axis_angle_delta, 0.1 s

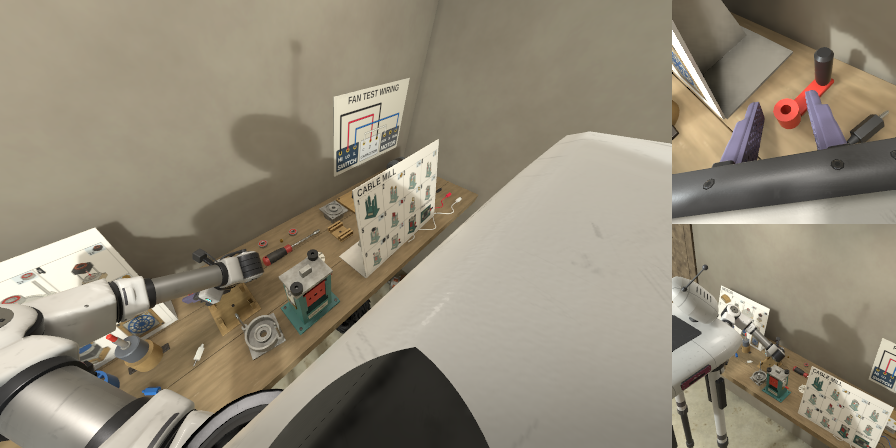R 749 36 26, 56 64 -52, 75 -66 0, 42. Base. Camera 232 -54 607, 54 -48 -69, -66 -75 0

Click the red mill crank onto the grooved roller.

position: 0.0 0.0 -0.3; rotation: -0.62 0.49 -0.61 0.1
base: 0.0 0.0 0.0
